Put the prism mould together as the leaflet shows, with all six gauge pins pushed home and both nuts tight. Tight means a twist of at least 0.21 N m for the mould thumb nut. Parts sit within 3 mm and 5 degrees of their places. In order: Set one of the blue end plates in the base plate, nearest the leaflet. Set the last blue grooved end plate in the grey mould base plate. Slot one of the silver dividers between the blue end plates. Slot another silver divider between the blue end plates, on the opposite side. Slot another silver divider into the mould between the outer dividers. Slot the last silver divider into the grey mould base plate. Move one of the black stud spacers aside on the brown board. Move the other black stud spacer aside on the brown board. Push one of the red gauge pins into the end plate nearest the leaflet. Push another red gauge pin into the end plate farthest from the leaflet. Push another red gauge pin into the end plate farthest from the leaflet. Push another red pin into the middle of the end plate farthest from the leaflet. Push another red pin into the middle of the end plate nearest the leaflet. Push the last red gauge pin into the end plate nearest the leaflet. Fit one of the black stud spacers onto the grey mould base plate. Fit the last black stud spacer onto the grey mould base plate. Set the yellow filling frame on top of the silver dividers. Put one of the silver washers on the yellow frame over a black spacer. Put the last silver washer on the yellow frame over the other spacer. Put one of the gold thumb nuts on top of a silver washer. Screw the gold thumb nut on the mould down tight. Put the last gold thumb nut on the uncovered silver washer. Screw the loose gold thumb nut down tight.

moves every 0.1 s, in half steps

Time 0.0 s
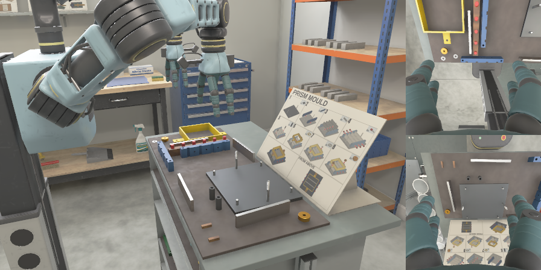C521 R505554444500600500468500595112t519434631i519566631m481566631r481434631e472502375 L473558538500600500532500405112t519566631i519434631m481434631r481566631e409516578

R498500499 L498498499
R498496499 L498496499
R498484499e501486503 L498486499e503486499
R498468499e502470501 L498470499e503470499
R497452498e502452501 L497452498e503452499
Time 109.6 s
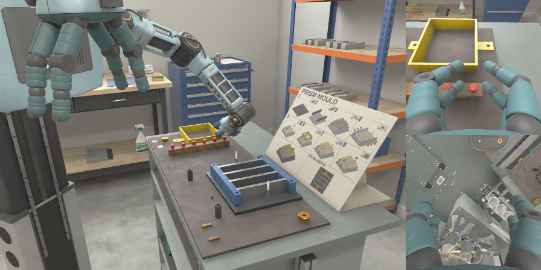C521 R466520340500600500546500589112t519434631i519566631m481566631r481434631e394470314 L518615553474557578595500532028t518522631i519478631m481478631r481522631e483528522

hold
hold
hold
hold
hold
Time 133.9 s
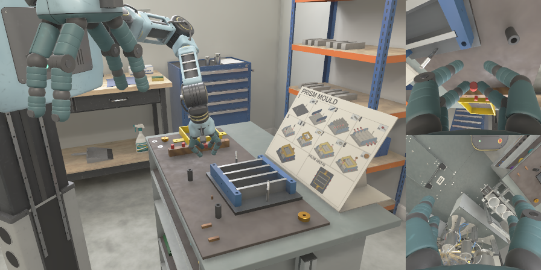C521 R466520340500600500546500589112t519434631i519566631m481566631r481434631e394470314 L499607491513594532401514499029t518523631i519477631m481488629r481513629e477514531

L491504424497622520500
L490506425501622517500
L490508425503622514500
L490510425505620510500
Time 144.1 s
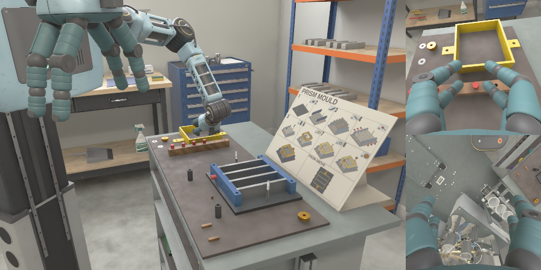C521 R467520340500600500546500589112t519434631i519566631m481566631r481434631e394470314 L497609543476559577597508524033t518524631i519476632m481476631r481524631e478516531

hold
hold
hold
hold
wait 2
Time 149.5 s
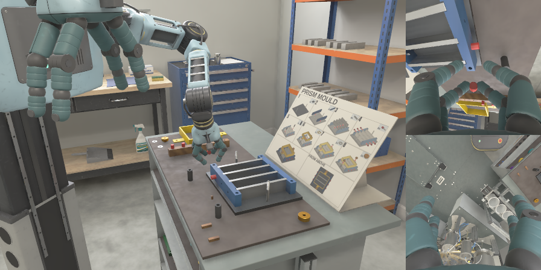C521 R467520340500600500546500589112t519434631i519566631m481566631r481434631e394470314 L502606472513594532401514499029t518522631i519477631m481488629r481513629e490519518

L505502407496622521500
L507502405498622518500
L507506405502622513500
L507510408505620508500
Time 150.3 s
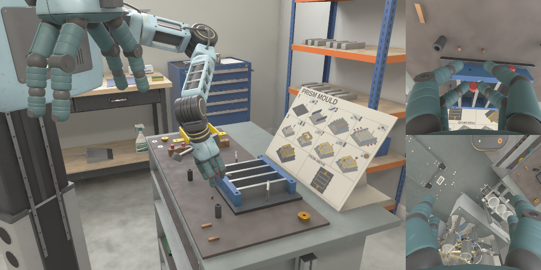C521 R467520340500600500546500589112t519434631i519566631m481566631r481434631e394470314 L504610445526596510463500593029t518522631i519477631m481488629r481513629e498521503

L498550487500512500500
L494544494
L490534494
L482526491
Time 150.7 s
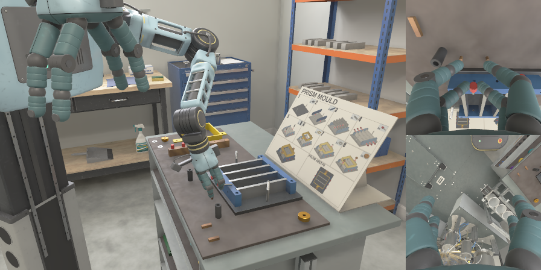C521 R467520340500600500546500589112t519434631i519566631m481566631r481434631e394470314 L503617444526596509468500595029t518522631i519477631m481488629r481513629e498524500

L477524488
L479526489
L485530491
L491532495
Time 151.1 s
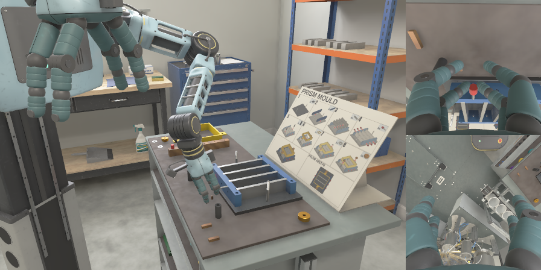C521 R466520340500600500546500589112t519434631i519566631m481566631r481434631e394470314 L499621443527596509468500595029t518522631i519477631m481488629r481512629e498527498

L498526496
hold
hold
hold
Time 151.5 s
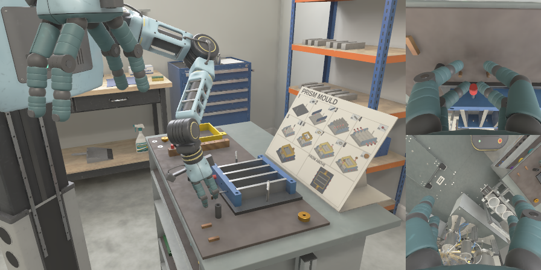C521 R467520340500600500546500589112t519434631i519566631m481566631r481434631e394470314 L499624443526596508468500595029t518522631i519477631m481488629r481512629e497528497

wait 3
L504504498
hold
hold
L502504497
hold
hold
L499506497
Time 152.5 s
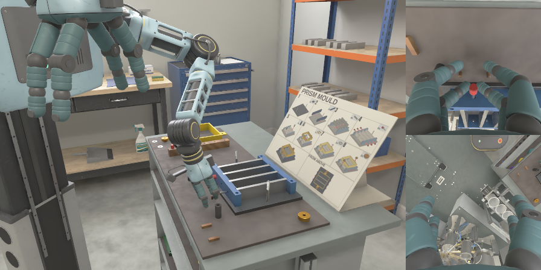C521 R467520340500600500546500589112t519434631i519566631m481566631r481434631e394470314 L499624443526596508468500595029t518522631i519477631m481488629r481512629e497528497

L498506499502500501500
L498506499
hold
L499504497
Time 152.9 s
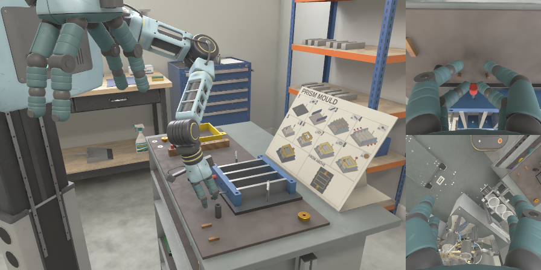C521 R467520340500600500546500589112t519434631i519566631m481566631r481434631e394470314 L499624443526596509468500595029t518522631i519477631m481488629r481512629e497529496

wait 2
L502504497
L504504498
L506504499
L508502498
L508502498
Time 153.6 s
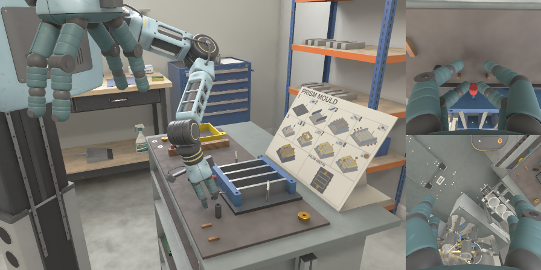C521 R467520340500600500546500589112t519434631i519566631m481566631r481434631e394470314 L499624443526596509468500595029t518522631i519477631m481488629r481512629e497529496

L508502498
hold
L507504500
L507504500
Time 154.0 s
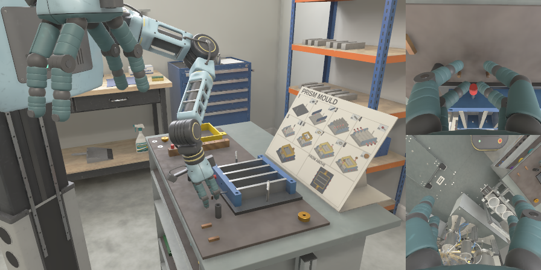C521 R467520340500600500546500589112t519434631i519566631m481566631r481434631e394470314 L500624444526596509468500595029t518522631i519477631m481488629r481512629e497528497

L512506500
L513508501
L514508499499500502500
L513506501498500503500
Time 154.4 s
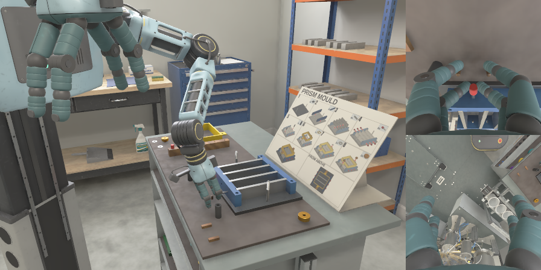C521 R467520340500600500546500589112t519434631i519566631m481566631r481434631e394470314 L501625444526596509468500595029t518522631i519477631m481488629r481512629e497528497

L512504500499500506500
L512502500499500506500
L512502500499500506500
L512502500499500506500
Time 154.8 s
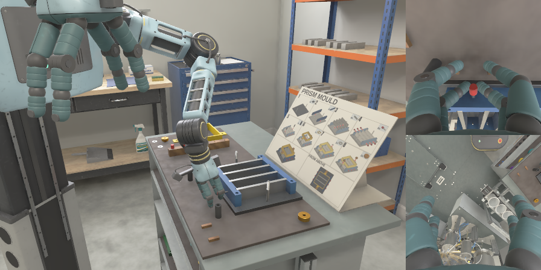C521 R467520340500600500546500589112t519434631i519566631m481566631r481434631e394470314 L503625445523597508468500595029t518522631i519477631m481488629r481512629e497527498

L512502500499502506500
L512502500499500506500
L512502500499500506500
L512502500498500508500
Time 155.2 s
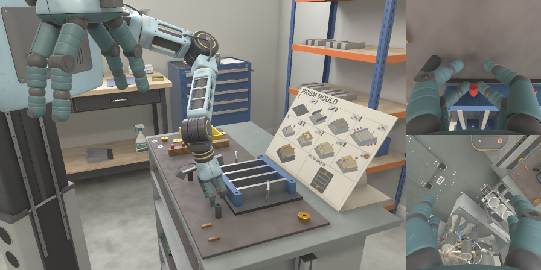C521 R467520340500600500546500589112t519434631i519566631m481566631r481434631e394470314 L504625445520598507468500595029t518522631i519477631m481488629r481512629e497526499

L512502500
L512502500499500506500
L512502500499500506500
L510502499499500506500
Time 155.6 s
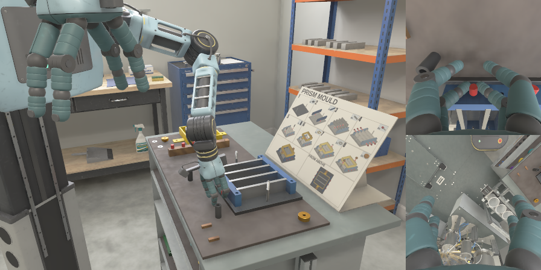C521 R467520340500600500546500589112t519434631i519566631m481566631r481434631e394470314 L506625446516598506468500595029t518522631i519477631m481488629r481512629e497525500

hold
hold
hold
hold
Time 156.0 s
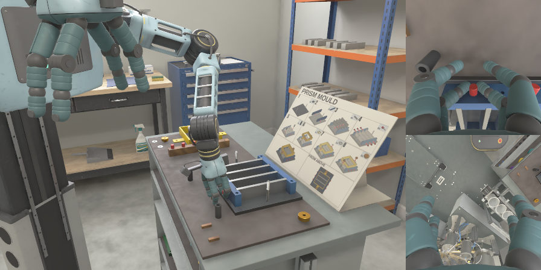C521 R467520340500600500546500589112t519434631i519566631m481566631r481434631e394470314 L506625446515599505469500595029t518522631i519477631m481488629r481512629e497525501

Lm500507497r500493497
Lm500501500r500499500
Lt500502500i500498500m500498500r500502500
Lt500504500i500496500m500496500r500503500
Lt500502500i500498500m500497500
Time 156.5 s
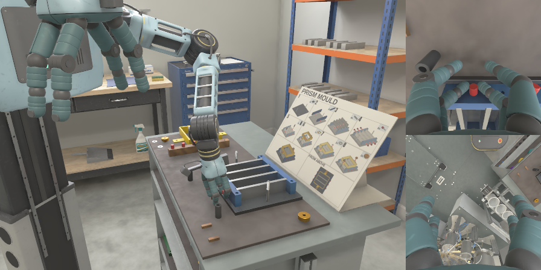C521 R467520340500600500546500589112t519434631i519566631m481566631r481434631e394470314 L506624446515599505469500595034t518525631i519475632m481486629r481515629e497525501

Lt500501500i500499500r500502500
Lm500494501r500506501
Lt500499500m500493502r500507502
Li500501500m500493502r500507502
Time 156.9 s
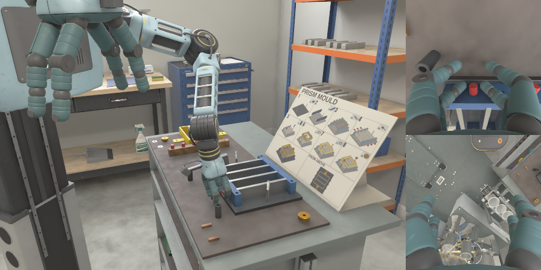C521 R467520340500600500546500589112t519434631i519566631m481566631r481434631e394470314 L506624446515599505469500595034t518525631i519475632m481480630r481520630e497525501

L502502497
L500498496
L498488496m500498500
L496472495r500501500
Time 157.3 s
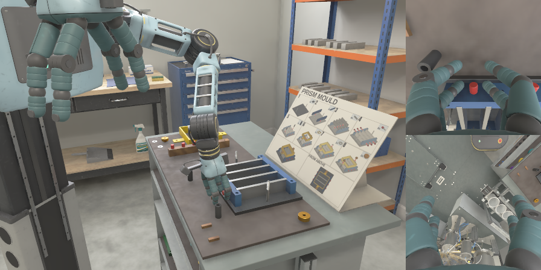C521 R467520340500600500546500589112t519434631i519566631m481566631r481434631e394470314 L506623446515599505469500595032t518524631i519476632m481477631r481523631e497525501

L498448496500498500500
L497434505500486500500
L495430523503460499500
L491440546504430500500
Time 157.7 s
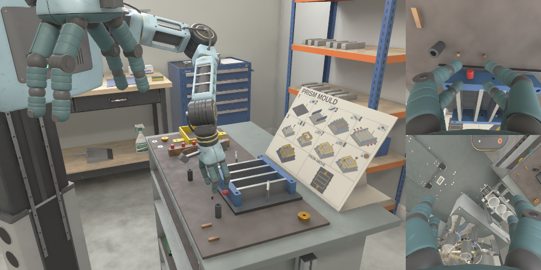C521 R467520340500600500546500589112t519434631i519566631m481566631r481434631e394470314 L505613448515599507458500591032t518524631i519476632m481476631r481524631e497521505

L489460564507404500500
L486478576509388496500
L486492580511380493500
L485498582513378490500
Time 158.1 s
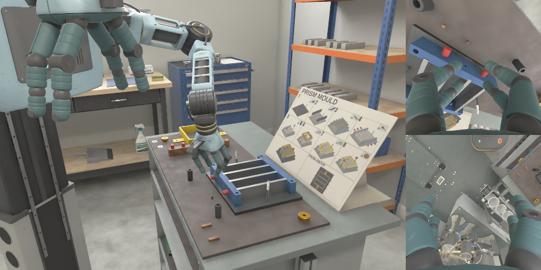C521 R467520340500600500546500589112t519434631i519566631m481566631r481434631e394470314 L503609460509598518414499552032t518524631i519476632m481476631r481524631e493519512

L485500582514378485500
L485502582516378482500
L485502582519380477500
L485502582521380473500e467484546
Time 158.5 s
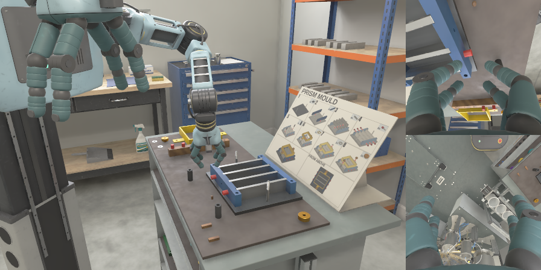C521 R466520340500600500546500589112t519434631i519566631m481566631r481434631e394470314 L500608474503595530401507488032t518524631i519476632m481476631r481524631e489518518

L485502582523382470500
L485500582524384465500
L485500582525384464500
L485500582527386460500
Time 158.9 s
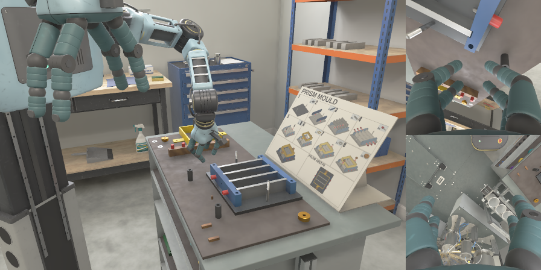C521 R467520340500600500546500589112t519434631i519566631m481566631r481434631e394470314 L497608488497591542431528433032t518524631i519476632m481476631r481524631e486517523

L485502582530388455500
L485502582532390452500
L485502582534392448500
L485502582535394447500
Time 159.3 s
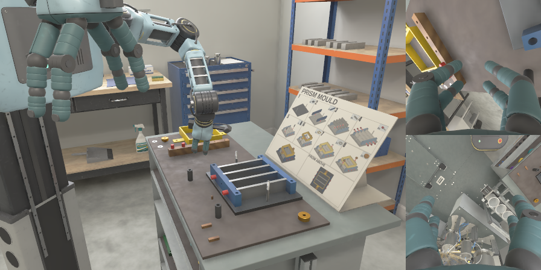C521 R467520340500600500546500589112t519434631i519566631m481566631r481434631e394470314 L494608502491584553490552415032t518524631i519476632m481476631r481524631e482516527

L485502582537396443500
L485500582538400441500
L485500582539402437500
L484500579541404434500
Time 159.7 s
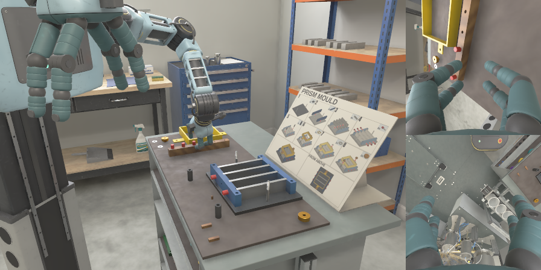C521 R467520340500600500546500589112t519434631i519566631m481566631r481434631e394470314 L491607516485577562551560439032t518524631i519476632m481476631r481524631e479515530

L483502581545406431500
L485502582546410430500
L485502582548414426500
L486504580547418423500
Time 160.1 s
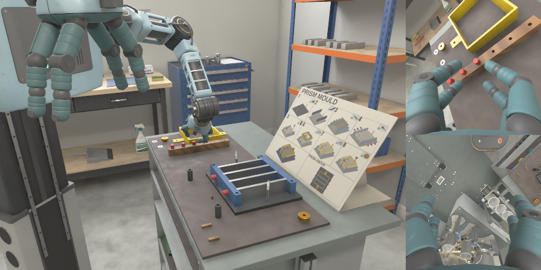C521 R467520340500600500546500589112t519434631i519566631m481566631r481434631e394470314 L488607529479567571591541489032t518524631i519476632m481476631r481524631e476515532

L486506576546424425500
L487514567541434434500
L491522549533452450500
L494528529522470469500
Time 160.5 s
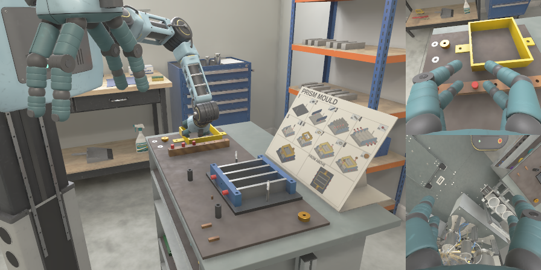C521 R466520340500600500546500589112t519434631i519566631m481566631r481434631e394470314 L486609540475558577596506527032t518524631i519476632m481476631r481524631e476515532

L497522512512484484500
hold
hold
hold
hold
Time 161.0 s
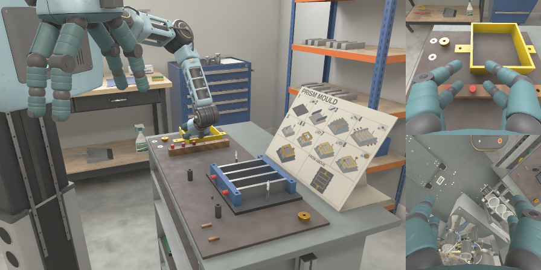C521 R466520340500600500546500589112t519434631i519566631m481566631r481434631e394470314 L486611542474557578595500532032t518524631i519476632m481476631r481524631e477517531

hold
L502512497498500499500t500498500i500502500m500502500r500499500
L501524498t500496499i500506498m500505499r500495499e505502496
L499532497t500499500i500501500m500501500r500499500
L500534496
